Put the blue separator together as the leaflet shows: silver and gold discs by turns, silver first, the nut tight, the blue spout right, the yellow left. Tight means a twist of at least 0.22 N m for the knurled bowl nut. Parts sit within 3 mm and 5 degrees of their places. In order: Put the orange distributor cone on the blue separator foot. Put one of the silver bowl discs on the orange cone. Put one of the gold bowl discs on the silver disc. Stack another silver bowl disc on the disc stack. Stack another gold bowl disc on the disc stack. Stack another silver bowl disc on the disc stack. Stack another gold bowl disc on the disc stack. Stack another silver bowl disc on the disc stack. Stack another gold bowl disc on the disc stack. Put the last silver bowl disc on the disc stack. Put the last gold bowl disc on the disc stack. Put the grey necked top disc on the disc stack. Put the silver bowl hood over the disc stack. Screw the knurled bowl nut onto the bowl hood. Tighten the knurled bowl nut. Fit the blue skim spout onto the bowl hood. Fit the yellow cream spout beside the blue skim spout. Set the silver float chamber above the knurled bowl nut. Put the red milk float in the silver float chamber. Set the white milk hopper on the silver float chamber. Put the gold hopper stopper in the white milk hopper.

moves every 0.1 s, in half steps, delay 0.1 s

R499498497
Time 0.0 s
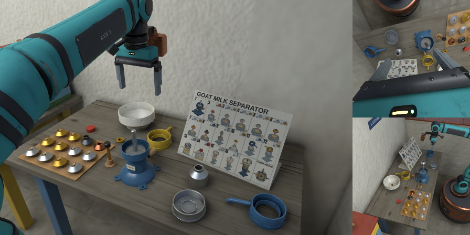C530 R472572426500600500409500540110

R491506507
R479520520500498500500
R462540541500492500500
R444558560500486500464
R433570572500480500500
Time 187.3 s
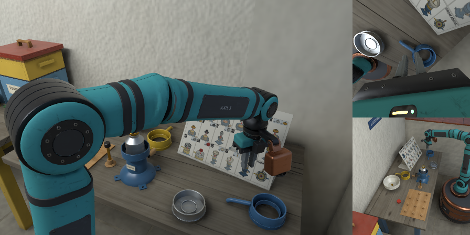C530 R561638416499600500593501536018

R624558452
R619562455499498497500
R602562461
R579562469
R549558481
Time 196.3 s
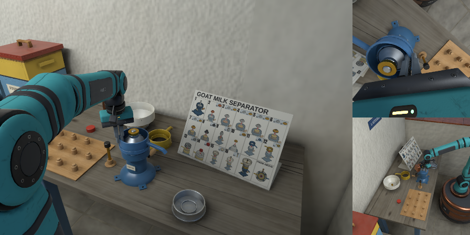C530 R446634449500600500406500465005

R501512498
hold
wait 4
R501496496
R503496497
hold
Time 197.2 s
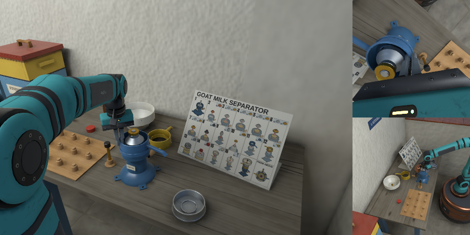C530 R446637449500600500406500465005

hold
hold
R501498498500500500510
R501498498500500500509
hold
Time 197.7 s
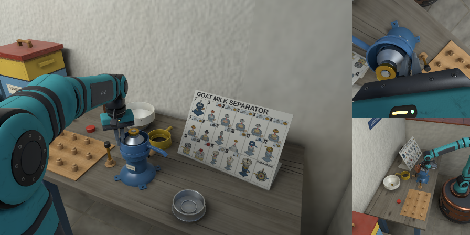C530 R446637449499600500406499465014

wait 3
R499476497
R499452497
R499426497
R502416501
R507424514
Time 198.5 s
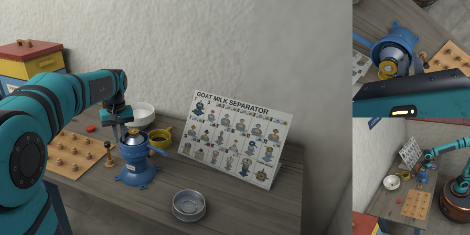C530 R446629448500600500406500465014

R515440534
R525468566
R534494593500502500505
R541520613
R545536619
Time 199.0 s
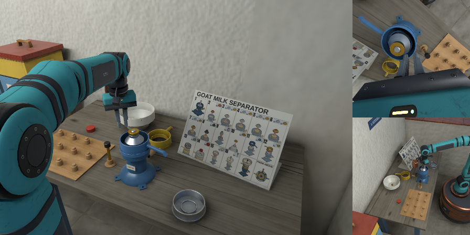C530 R449621457500600500406500465019

R545548619501502498500
R546556617
R543564614
R541574609500502500500
R537584601
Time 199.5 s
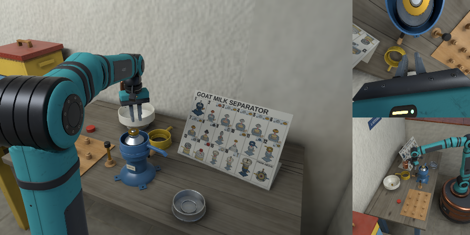C530 R459632484500600500406500467019

R535594591502502501500
R530600572503502499500
R521600551
R512586529
R506566513
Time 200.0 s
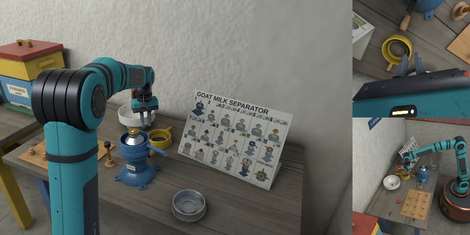C530 R465652501500600500405500468019

R503538503
hold
hold
hold
hold
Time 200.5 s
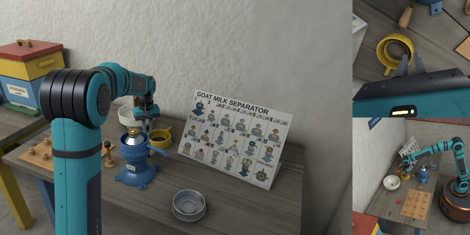C530 R465658502500600500405500468019

R499514497500498500500
R499530497500496500500
R499544497
R499546497500496500500
R501544496
R501538496
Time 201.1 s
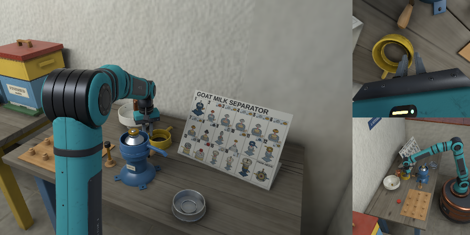C530 R465665502500600500406500466019

R501524498
hold
hold
hold
R501498498500500500482
hold
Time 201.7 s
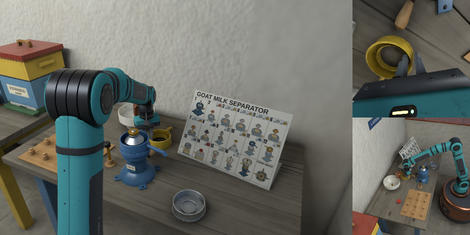C530 R465670502500600500406500466019

hold
hold
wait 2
R501474498500498500500
R501446496500494500500
R500408494502478501500
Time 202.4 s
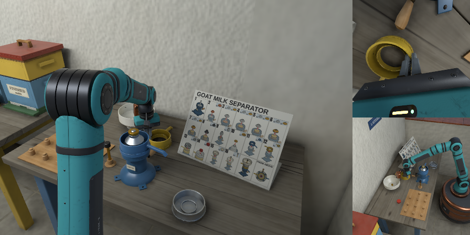C530 R465670502500600500406500465005

R500380489503460499500
R499364480503444499500
R500358472501436498500
R499360459500432500500
R499364448500430500500
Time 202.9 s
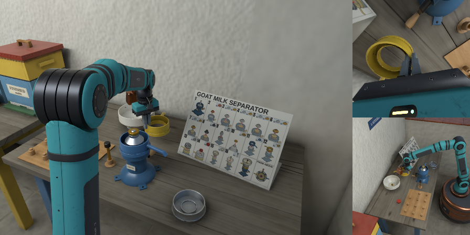C530 R465645498500600500422500437005

R499372433500430500500
R498378418501430498500
R498390402501430498500
R498404392500430500500
R497422378500430500500
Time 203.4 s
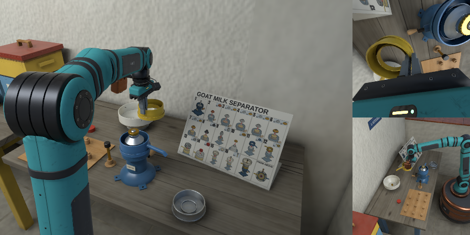C530 R464621483500600500463500407005

R496438369500430500500
R496456363500430500500
R495472360500430500500
R495492365500436500500
R495506376500444500500
